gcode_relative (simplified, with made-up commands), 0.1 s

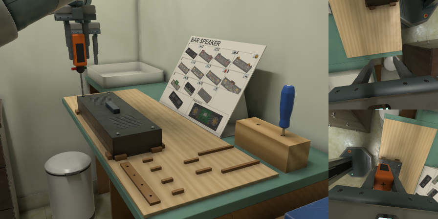R 462 176 1016, 1 0 -100, 99 -12 1, 42. L 574 411 952, 0 0 -100, -99 14 0, 70. Base. Camera 97 -878 1167, 54 78 -31, 82 -57 -1

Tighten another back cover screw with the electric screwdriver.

T1 G91 G1 X0.1 Y0.0 Z1.0 A0.0 B0.0 C1.5 S24.7
